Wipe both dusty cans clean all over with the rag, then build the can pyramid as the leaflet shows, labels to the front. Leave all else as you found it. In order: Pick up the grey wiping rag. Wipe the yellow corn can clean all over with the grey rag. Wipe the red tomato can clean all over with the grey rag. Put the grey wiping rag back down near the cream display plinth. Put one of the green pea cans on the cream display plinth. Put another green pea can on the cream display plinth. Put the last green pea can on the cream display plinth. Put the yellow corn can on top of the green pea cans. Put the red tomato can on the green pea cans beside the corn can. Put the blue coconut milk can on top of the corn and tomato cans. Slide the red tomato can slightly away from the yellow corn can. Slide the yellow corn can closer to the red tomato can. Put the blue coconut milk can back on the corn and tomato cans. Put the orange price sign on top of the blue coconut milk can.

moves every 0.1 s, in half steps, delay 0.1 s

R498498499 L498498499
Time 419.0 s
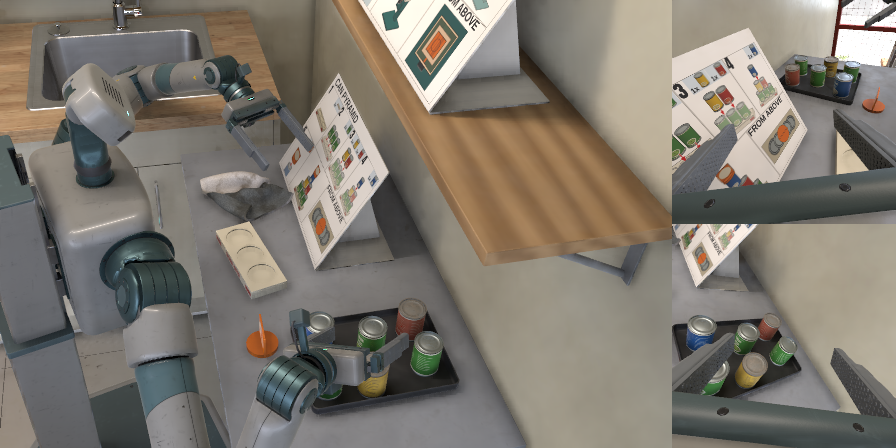C541 R529753463549544575587466464128e465798388 L489761601563541434430492429128e383772687

B496498500
B486493500
B473485500
L492494493 B460478500
R493498491 B451474500
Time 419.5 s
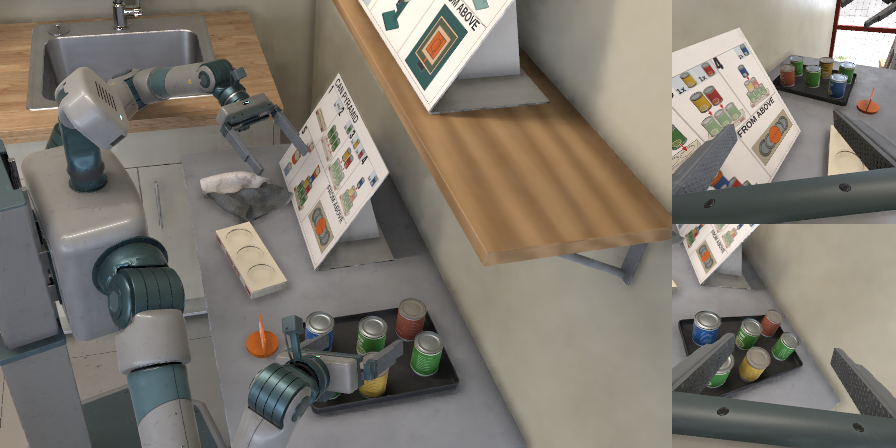C541 R523753455549545575587466464128e459798379 L483761592563541433430492429128e377771678

B447472500
B447471501
B451473501
B459478500
B471484500
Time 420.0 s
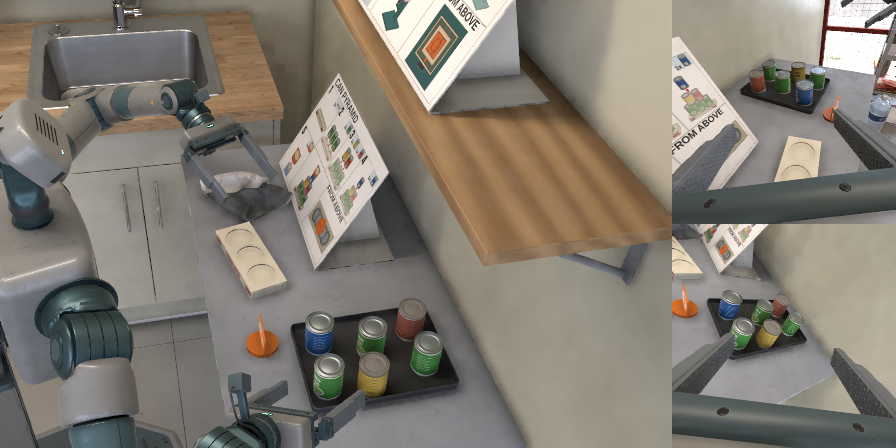C541 R507753429549544575587466464128e444798355 L467760567563541434430492429128e361772653

B484491500
hold
hold
hold
hold
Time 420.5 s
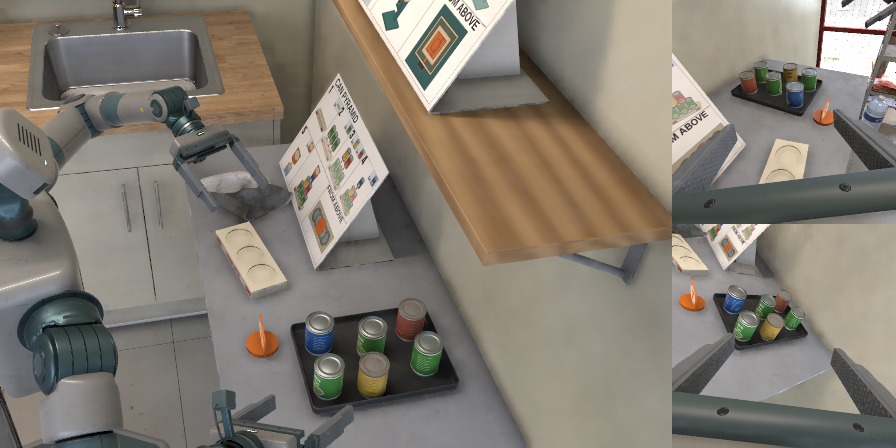C541 R505753427549544575587466464128e441798351 L465761564563541434430491429128e359772649

hold
hold
hold
hold
R497494501 L498496499
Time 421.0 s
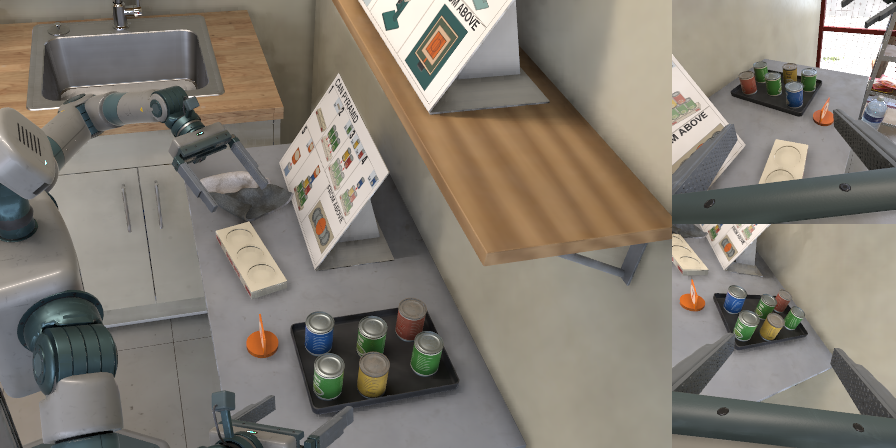C541 R505753426549544575587466464128e441798351 L465761563563541434430492429128e359772649

R496486499e500488500 L496486499e500490500
R496474499e500476500 L496474499e500476500
R498460499e500462500 L497460501e500460500
R498446499e503448499 L497448501e502450501
R497434501e508436496 L497434501e506442500
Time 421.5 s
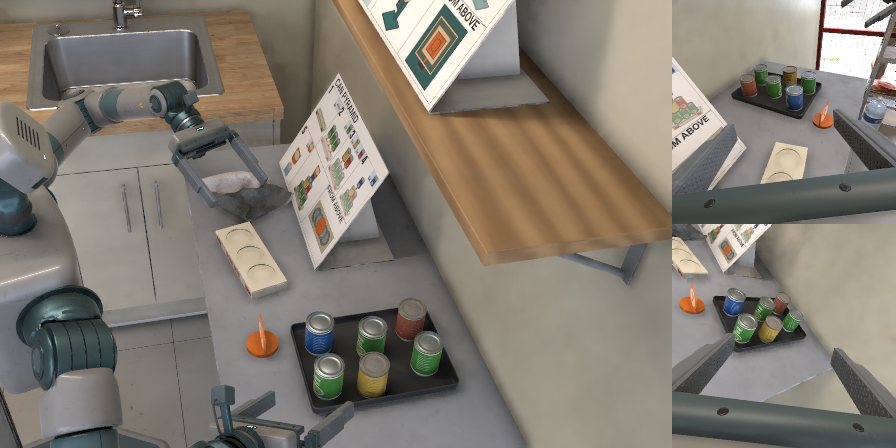C541 R505748426549544575587466464128e441793351 L465756563563541434430492429128e359767649

R497434501e505436498 L498434499e506442500
R497434501e505436498 L498434499e504440500
R498438499e503440499 L498438499e503442499
R498440499e500442500 L498442499e500444500
R496440499e500442500 L496442500e500444500
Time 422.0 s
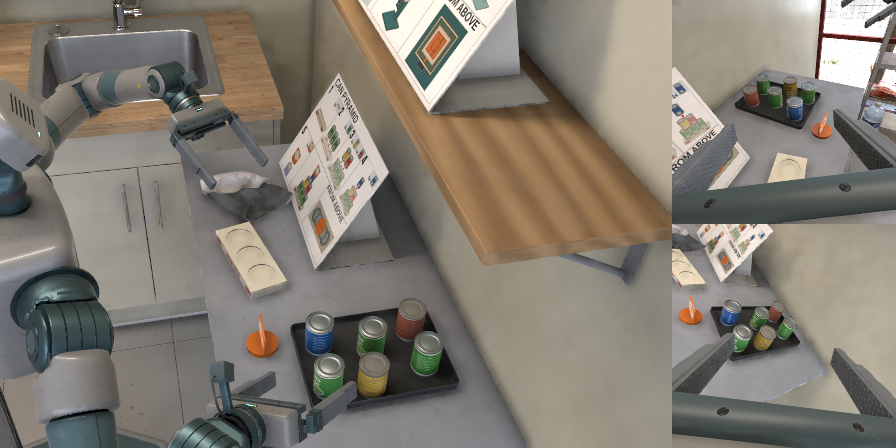C541 R505736426549544575587466464128e442781350 L465743563563541434430492429128e360755649

R496440500e500442500 L496440500e500444500
R496442500e500442500 L496442500e500444500
R497440501e500442500 L498440499e502444501
R498440499e500442500 L498440499e502442501
R498440499e500440500 L498440499e503442499
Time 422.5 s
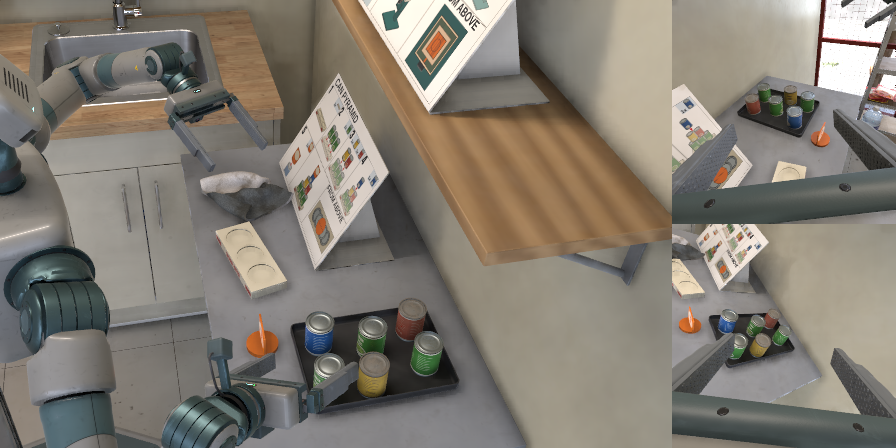C541 R505725426549544575587466464128e442770350 L465732563563541434430492429128e360744649

R498440499e500442500 L498440499e500442500
R497442501e500442500 L497442501e500444500
R497440501e500442500 L497442501e500444500
R497440501e500442500 L497440501e500444500
R496438500e500440500 L496440499e500442500
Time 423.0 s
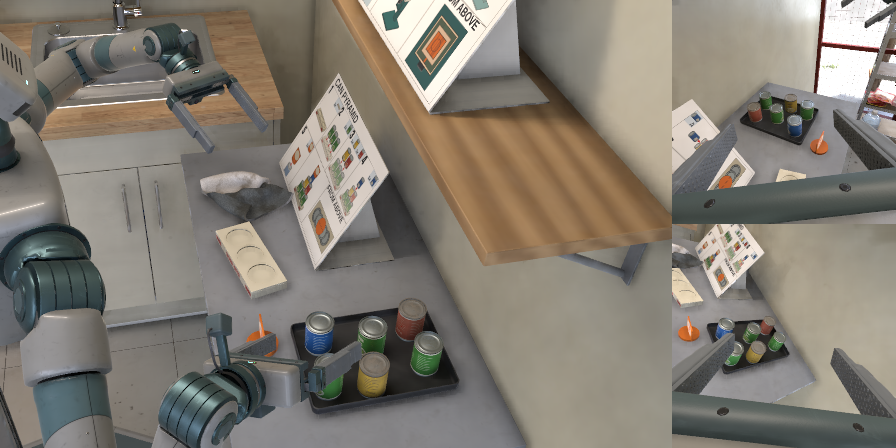C541 R505714426549544575587466464128e442759350 L465721563563541434430492429128e359733649

R496440499e500442500 L496440499e500442500
R496448499e497448501 L496448499e498446499
R498458499e492458504 L497458501e496454499
R497472501 L497474501e496468499
hold
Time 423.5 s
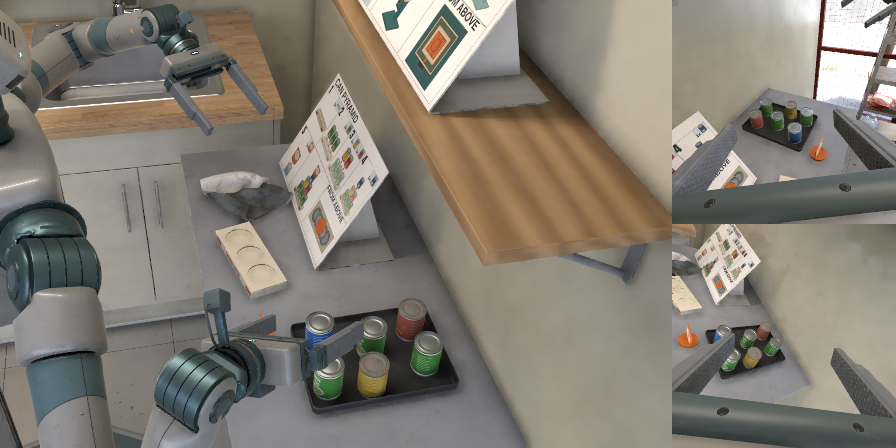C541 R505704426549544575587466464128e441749350 L465712563563541434430492429128e359723649

hold
hold
R500502504499502504460 L498500506502498501460
R518526532491506518460 L497530531507484505460
R538556563485512535460 L496566563515466512460
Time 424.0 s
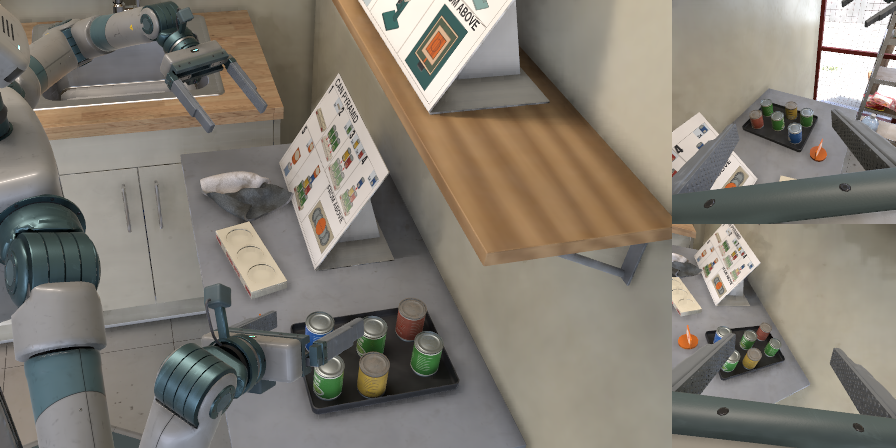C541 R506705427548546574587468463095e441748350 L465712564564542435431492428092e358722649

R554582591477520549487 L494600592519452518481
R560596603473524556500 L494616609521444523500
R559606605470528557500 L491622616520440527500
R558612601469530555500 L490624618519438529500
R554616595468532550500 L488622617517438530500
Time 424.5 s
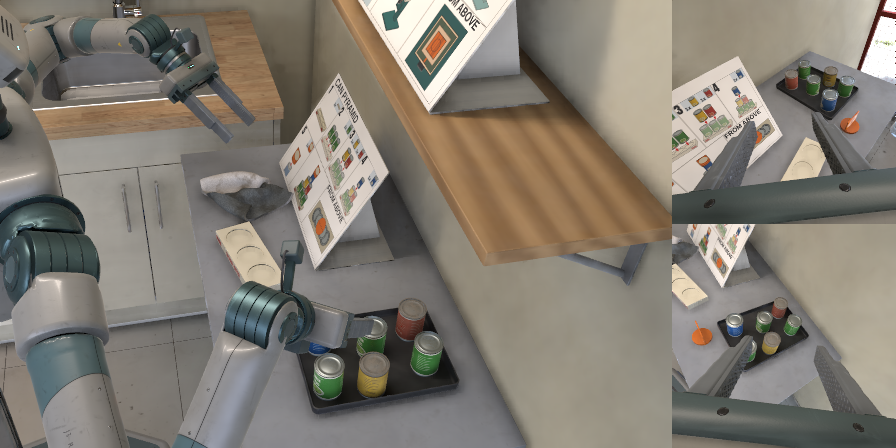C541 R517723446537573558588492454082e456719345 L464734584574559466462494408073e346721649

R550618589467534548500 L485622614514440531500
R547622586466536545500 L483622615512440532500
R546626583467536543500e643300626 L481622614509440533500
R545632581466536539500e646330659 L481624614506440534500
R541636579465536536500e645374682 L479624614502440535500
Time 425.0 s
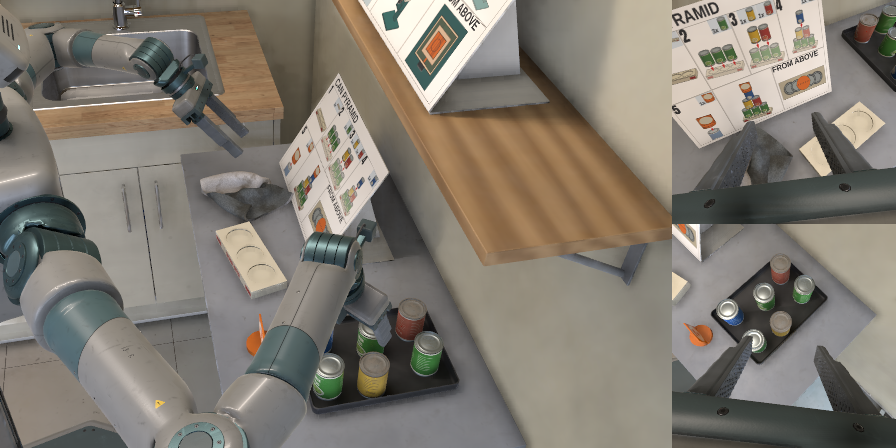C541 R527747462521592532576506435082e482679362 L462758606566575499502497400073e345726648

R538638576466536534500e639414699 L478622609500440534500
R532640574465536532500 L477614602496444533500
R528638568466536528500e612466719 L482584572497458525500
R526632563467532524500e594490710 L486548542
R517596545477524517500
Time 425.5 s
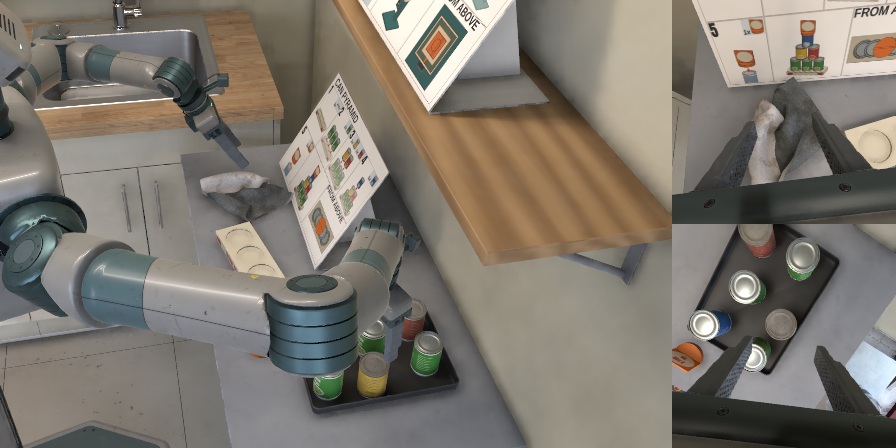C541 R534774476504600506557503418082e506667401 L459778624548586516534499406073e349731647

R509556527
R503522510495506502500
hold
R498500499
hold
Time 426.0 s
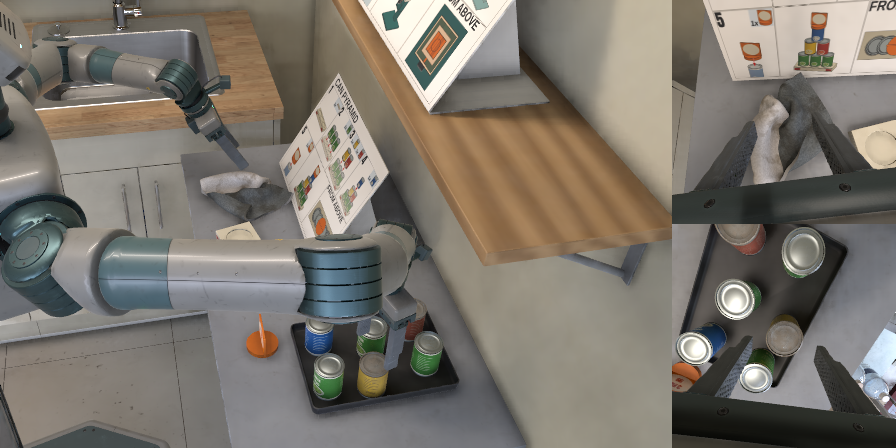C541 R535781479500600500552500414082e510668412 L458778624547587518536500407073e350731646

R499502502500500500492 L502504501
R500532500 L506532502
R501566498501500498500e515528529 L511568504501498498500
R500592496e519522552 L517600506e507544486
R501596498e519506575 L521618508e509550482
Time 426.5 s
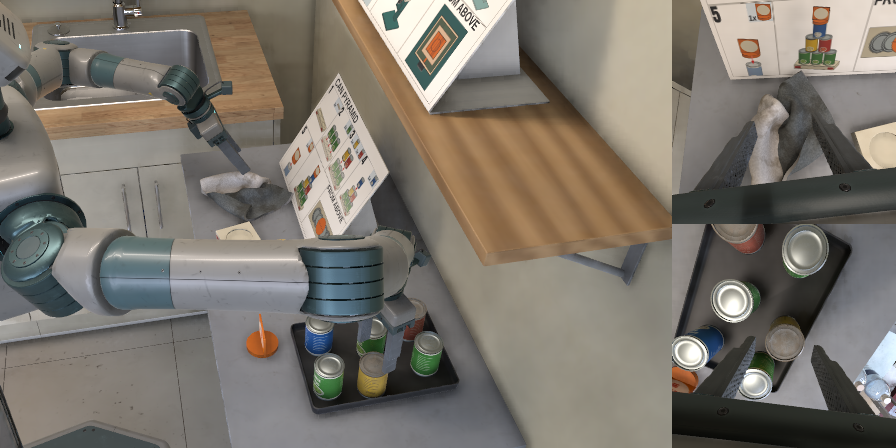C541 R536789480500600500552500414074e512670415 L460786625547587518536500407073e350735645

R500584500e515494587 L519614507
R498566499e511488590 L515600506
R499544497e507490567 L511582506
R499522497 L507564503
L506542502
